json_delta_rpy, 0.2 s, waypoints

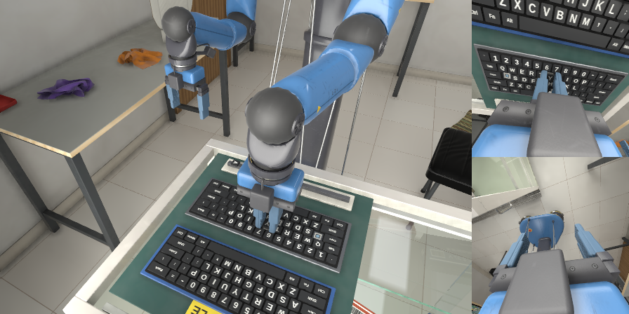R 438 -176 1017, 1 0 -100, 0 -100 0, 94. L 660 200 1026, 0 0 -100, 16 -99 0, 15. Base. Camera 978 360 1485, -62 -44 -66, -56 83 -2

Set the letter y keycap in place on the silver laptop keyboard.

{"right": {"position": {"x": -0.3, "y": 0.0, "z": 0.1}, "rotation": {"roll": 0.1, "pitch": 0.1, "yaw": 0.0}}, "left": {"position": {"x": 0.2, "y": 0.1, "z": -2.1}, "grip": 0.22}, "base": {"forward": -0.1, "left": 0.0, "turn_left": 0.0}}
